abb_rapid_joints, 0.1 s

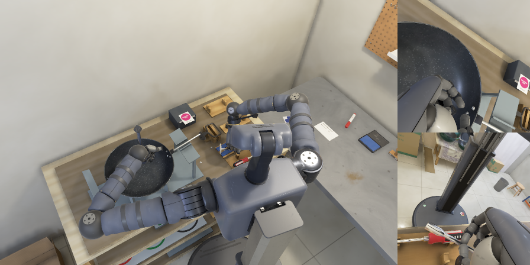R joints 90 28 -119 84 -51 80 68, 429 -150 105, -6 -11 -99, -92 39 1, 0, tips 18 38 106, 19 52 108, 7 45 63, -10 43 56, -22 42 51. L joints 32 84 -36 132 74 -55 124, 454 248 257, 23 -81 -54, -53 -57 63, 4, tips 18 -33 106, 18 -61 107, 7 -43 74, -10 -40 66, -21 -39 60. Torso joints 730. Base. Camera -417 386 1478, 58 -22 -78, -33 -94 2
T_ROB_R: MoveAbsJ [90.2,28.3,-118.9,83.9,-50.6,80.1,67.8], vmax, fine, tool0;
T_ROB_R: g_MoveTo 0.0;
T_ROB_R: Set_thumb [17.6,38.0,106.0];
T_ROB_R: Set_index [19.2,52.4,108.2];
T_ROB_R: Set_middle [6.7,44.7,62.9];
T_ROB_R: Set_ring [-10.3,43.2,55.9];
T_ROB_R: Set_little [-22.0,41.6,51.1];
T_ROB_L: MoveAbsJ [32.1,84.3,-36.4,131.6,73.8,-55.3,124.5], vmax, fine, tool0;
T_ROB_L: g_MoveTo 3.6;
T_ROB_L: Set_thumb [17.8,-33.5,106.2];
T_ROB_L: Set_index [18.0,-60.8,107.4];
T_ROB_L: Set_middle [6.6,-43.2,73.9];
T_ROB_L: Set_ring [-9.6,-40.3,65.5];
T_ROB_L: Set_little [-21.4,-39.0,59.6];
Set_torso [730.1];
Set_base [0.0,0.0,0.0];

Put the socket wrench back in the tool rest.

T_ROB_R: MoveAbsJ [90.3,27.2,-119.9,82.9,-55.4,85.4,57.2], vmax, fine, tool0;
T_ROB_R: g_MoveTo 0.3;
T_ROB_R: Set_thumb [19.7,51.0,98.0];
T_ROB_R: Set_index [22.0,38.4,98.1];
T_ROB_R: Set_ring [-10.4,43.5,55.5];
T_ROB_R: Set_little [-21.5,41.6,51.2];
T_ROB_L: MoveAbsJ [32.1,84.3,-36.4,131.6,73.8,-55.2,124.5], vmax, fine, tool0;
T_ROB_L: g_MoveTo 3.8;
T_ROB_L: Set_thumb [17.8,-33.3,106.3];
T_ROB_L: Set_index [17.7,-60.9,107.5];
T_ROB_L: Set_middle [6.6,-43.2,73.2];
T_ROB_L: Set_ring [-9.6,-40.5,64.8];
T_ROB_L: Set_little [-21.3,-39.0,59.7];
Set_base [0.0,-0.1,0.0];
